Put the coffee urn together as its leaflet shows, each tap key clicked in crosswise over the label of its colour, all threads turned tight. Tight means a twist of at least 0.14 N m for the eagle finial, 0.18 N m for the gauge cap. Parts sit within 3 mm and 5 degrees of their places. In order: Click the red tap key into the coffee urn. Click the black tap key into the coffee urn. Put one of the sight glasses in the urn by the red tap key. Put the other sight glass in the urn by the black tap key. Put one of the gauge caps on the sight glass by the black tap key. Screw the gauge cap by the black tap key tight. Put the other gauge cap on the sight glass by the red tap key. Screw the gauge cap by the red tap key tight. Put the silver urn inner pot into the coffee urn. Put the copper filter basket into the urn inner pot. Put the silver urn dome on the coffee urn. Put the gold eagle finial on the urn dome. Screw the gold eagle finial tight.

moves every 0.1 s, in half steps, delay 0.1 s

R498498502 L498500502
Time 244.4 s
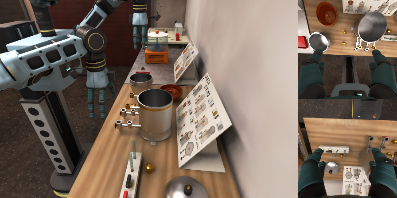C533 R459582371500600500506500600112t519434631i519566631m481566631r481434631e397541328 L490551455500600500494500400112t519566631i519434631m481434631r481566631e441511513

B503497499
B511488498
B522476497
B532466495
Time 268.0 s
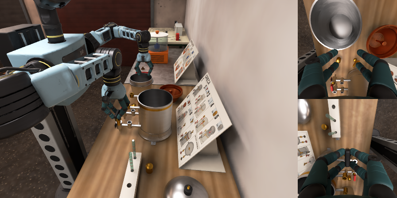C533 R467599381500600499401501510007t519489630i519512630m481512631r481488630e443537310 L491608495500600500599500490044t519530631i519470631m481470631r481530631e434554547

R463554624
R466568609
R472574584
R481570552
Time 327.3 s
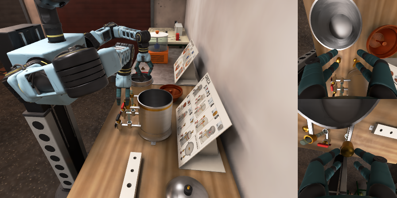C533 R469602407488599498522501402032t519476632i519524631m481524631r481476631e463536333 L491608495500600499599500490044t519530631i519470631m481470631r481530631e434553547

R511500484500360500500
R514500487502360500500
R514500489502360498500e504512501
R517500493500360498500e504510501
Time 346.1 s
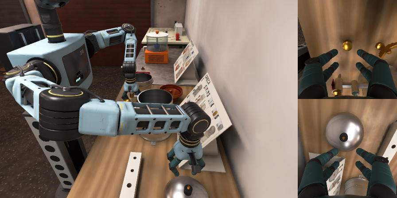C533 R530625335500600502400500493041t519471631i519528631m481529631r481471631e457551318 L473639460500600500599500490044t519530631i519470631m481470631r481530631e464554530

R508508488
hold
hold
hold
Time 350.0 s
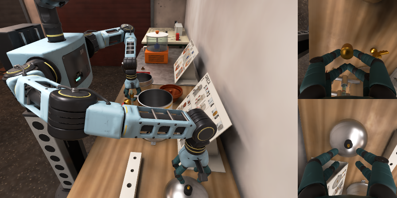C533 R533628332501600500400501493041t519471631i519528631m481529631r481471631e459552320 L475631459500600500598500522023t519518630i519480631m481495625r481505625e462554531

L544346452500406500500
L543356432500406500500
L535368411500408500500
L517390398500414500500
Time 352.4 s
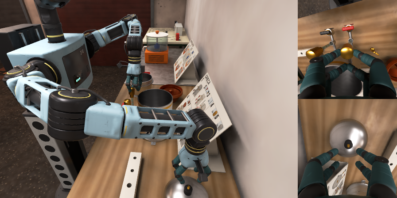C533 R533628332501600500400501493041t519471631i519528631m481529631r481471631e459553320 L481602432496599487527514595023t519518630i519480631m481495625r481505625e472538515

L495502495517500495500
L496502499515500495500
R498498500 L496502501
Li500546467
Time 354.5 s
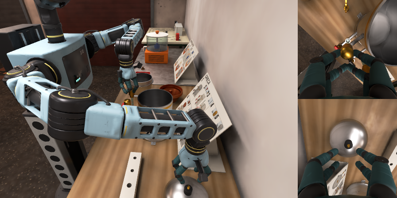C533 R533628332501600500400501493041t519471631i519528631m481529631r481471631e459553320 L473603430499600502561503420023t519519630i519480631m481495625r481505625e479543504

L494500523500644500500e494510521
L498500523500644500500e492512526
L504500522500644500500
L508500521500644500500
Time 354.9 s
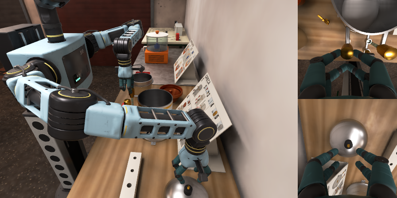C533 R533628332501600500400501493041t519471631i519528631m481529631r481471631e459553320 L472603433501600502481502402023t519518630i519480631m481495625r481505625e478545508

L511500518500644500500
L515500514500644500500
L518500511500644500500
L519500507500644500500e494510513
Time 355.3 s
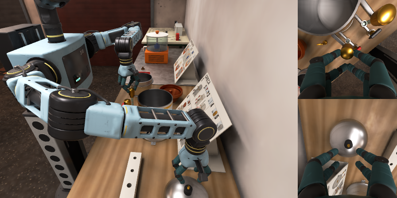C533 R533628332501600500400501493041t519471631i519528631m481529631r481471631e459553320 L474603436502600501414502449023t519518630i519480631m481495625r481505625e477548512

L519500503500644500500
L520500497500644500500t500471486i500546466
L519500493500644500500
L516500489500644500500
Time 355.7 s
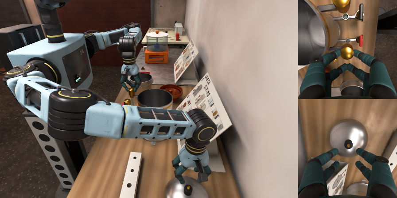C533 R533628332501600500400501493041t519471631i519528631m481529631r481471631e459553320 L477603437502600499405502531023t519519630i519480631m481495625r481505625e476550514

L512500486500640498500e507506485
L508500486500622498500
L504500487500598498500
L501500492500562500500
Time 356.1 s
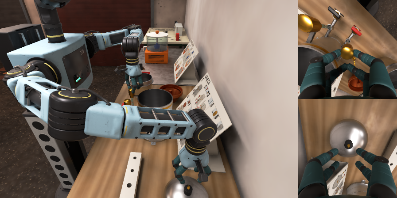C533 R533628332501600500400501493041t519471631i519528631m481529631r481471631e459553320 L480603435500600497457503590023t519519630i519480631m481495625r481505625e477551513

hold
hold
hold
hold
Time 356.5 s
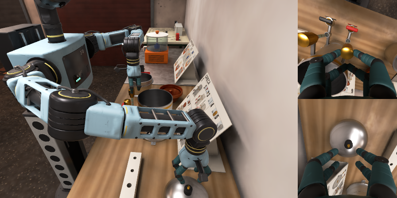C533 R533628332501600500400501493041t519471631i519528631m481529631r481471631e459553320 L481603434500600497482502598023t519519630i519480631m481495625r481505625e478552511

Lt500477490i500538477m500522486r500478486
Lt500492498i500515495m500508496r500492496
L496500503500494500500t500501500i500499500m500499500r500501500
L497500505502484500500t500503500i500497500m500497500r500503500
L495500507506462497500t500503500i500497500m500497500r500503500
L493498509509438494500
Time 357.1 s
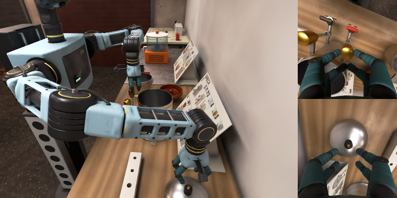C533 R533628332501600500400501493041t519471631i519528631m481529631r481471631e459553320 L481603434500600498477502597029t519522630i519477631m481492626r481508626e477552511

L492496512511408494500
L488496512513384494500t500499500r500501500
L484496513513368494500m500498501r500502501e505478483
L482496511511362494500t500501500m500490503r500510503e503476483
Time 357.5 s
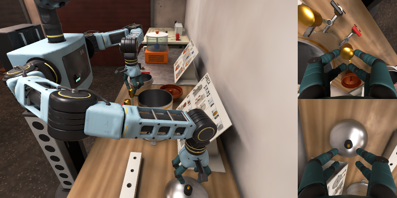C533 R533628332501600500400501493041t519471631i519528631m481529631r481471631e459553320 L479603436502600506430497571030t519522630i519476631m481491626r481509626e478550510

L479496508509360492500m500489503r500511503
L478496504507360493500
L478496500505362493500m500494502r500506502
L479496497504362497500t500501501m500495502r500504502
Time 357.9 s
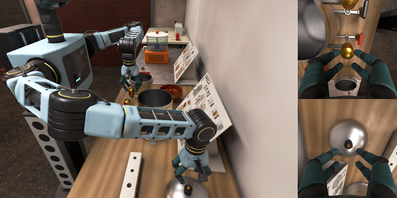C533 R533628332501600500400501493041t519471631i519528631m481529631r481471631e459553320 L476602437499599512400499497032t519523630i519476631m481481629r481519629e479547507

L481498493500360498500m500496502r500504502e496490503
L482500491500360500500m500497501r500503501e495490507
L483500487500360500500m500498501r500503501e494486511
L487498484500360500500
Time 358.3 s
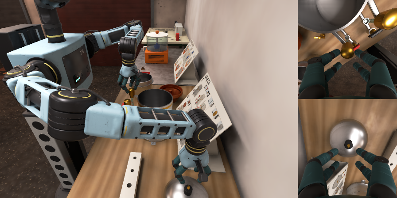C533 R533628332501600500400501493041t519471631i519528631m481529631r481471631e459553320 L473602435491599508434500425033t519524631i519476631m481477631r481523631e478545507

L491498481500360500500m500499500
L495500483500360500500m500499500
L501500482498362500500
L503500483498362500500e490484514
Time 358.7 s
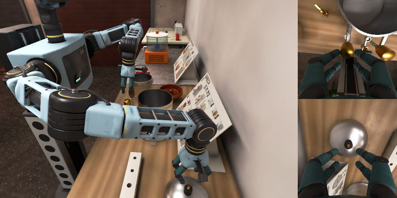C533 R533628332501600500400501493041t519471631i519528631m481529631r481471631e459553320 L472602432488599499510500400033t519524631i519476631m481476631r481524631e477543509

L507498485500362500500
L510498486500360500500
L514498489500360500500
L517500491500360500500
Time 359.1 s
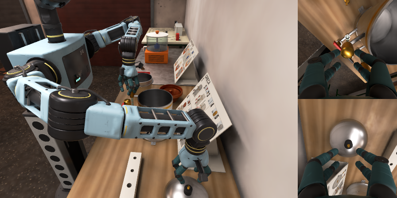C533 R533628332501600500400501493041t519471631i519528631m481529631r481471631e459553320 L473602429493599491579500439033t519524631i519476631m481476631r481524631e476540510

L518500497500360500500e492474499
L516500499500360500500e491470497
L517498505498360500500e489468496
L515498507500362500500
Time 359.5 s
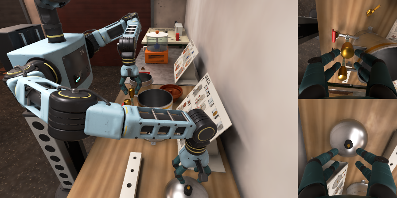C533 R533628332501600500400501493041t519471631i519528631m481529631r481471631e459553320 L477602428502599488599500516033t519524631i519476631m481476631r481524631e474536510

L514498512500362500500
L513500514500366500500
L508498513500388498500
L504498511500414498500
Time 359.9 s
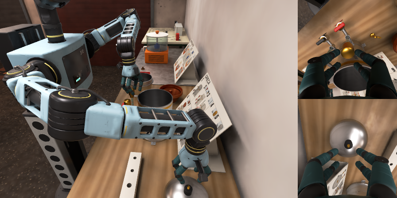C533 R533628332501600500400501493041t519471631i519528631m481529631r481471631e459553320 L480602430510599493557500582033t519524631i519476631m481476631r481524631e473531509

L499500508500436500500e482446477
L499500508500454500500e464416468
L501498506500472500500e465424472
hold
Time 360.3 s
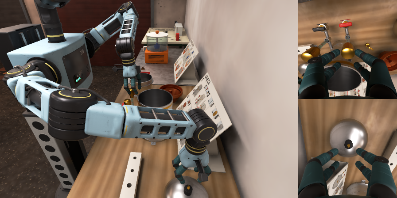C533 R533628332501600500400501493041t519471631i519528631m481529631r481471631e459553320 L480602431512599497523500597033t519524631i519476631m481476631r481524631e470523505

hold
hold
hold
Lt500495500i500505500m500505500r500495500
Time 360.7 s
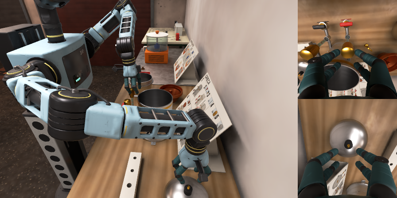C533 R533628332501600500400501493041t519471631i519528631m481529631r481471631e459553320 L481602432512599498520500598033t519525631i519476631m481476631r481524631e468518504

L496500503500504500500
L496500501500510500500t500495500m500505500r500495500
L498500498498520500500t500498500i500501500m500501500r500499500
L497500496498540500500t500487495i500520493m500518493r500482493
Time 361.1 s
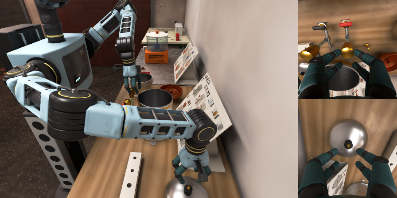C533 R533628332501600500400501493041t519471631i519528631m481529631r481471631e459553320 L481602432512599497523500597028t519522632i519478631m481480631r481520631e468518504

L495500493500564500500t500476488i500536481m500533482r500467481
L490498490500594500500t500471485i500542474m500537476r500462475
L486498488500618498500t500475487i500539477m500522485r500478485
L484496489500632498500t500477489i500536480m500518489r500481489e513534518
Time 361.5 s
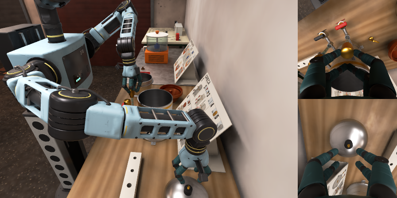C533 R533628332501600500400501493041t519471631i519528631m481529631r481471631e459553320 L480602430509599493560500580023t519519630i519480631m481495625r481505625e469521506

L480496491500638498500t500478490i500534481m500517490r500483490e513534514
L479496494500640500500t500479491i500533483m500516491r500484491e514536512
L477498498500640500500e514536510
L476498504500640500500i500532483m500515491e513534506
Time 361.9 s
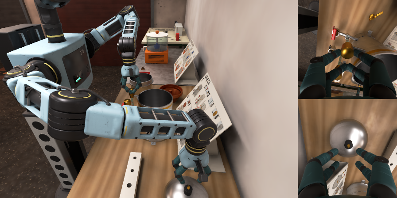C533 R533628331501600500400501493041t519471631i519528631m481529631r481471631e459553320 L477602428501599487599500513023t519519630i519480631m481495626r481505626e471527509

L477498508500640498500e513530502
L480498512500640498500t499480492i500532484m500515492r500485492
L482498515500640498500
L485498517500640498500m500514492
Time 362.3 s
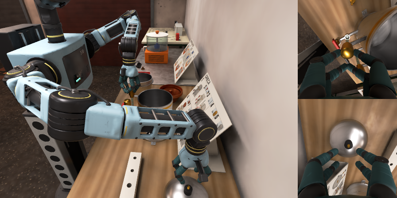C533 R533628331501600500400501493041t519471631i519528631m481529631r481471631e459553320 L474602429492599490577500436023t519520630i519480631m481494626r481505626e473533510

L489498520500640500500t500480492i500531485r500486492
L492498522500640500500t500481492i500530485m500513492e510518490
L496498521500640500500m500513493r500487493e509512492
L500498522500640498500i500529486m500512493
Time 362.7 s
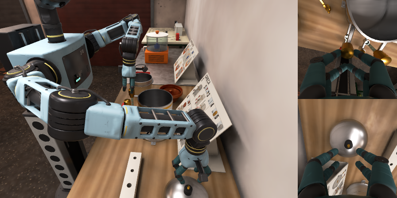C533 R533628331501600500400501493041t519471631i519528631m481529631r481471631e459553320 L472602432487599499505500400023t519520630i519480631m481494626r481505626e476537509

L504498522500640498500
L509498519500640498500
L511498516500640500500
L514498512500640500500e505508495
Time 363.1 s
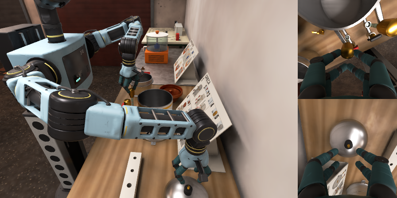C533 R533628331501600500400501493041t519471631i519528631m481529631r481471631e459553320 L473602436491599508430500428024t519520630i519480631m481494626r481505626e477540508

L516498509500640500500e503506495
L517498505500640500500e502504500
L518498501500640500500
L518498497500640500500
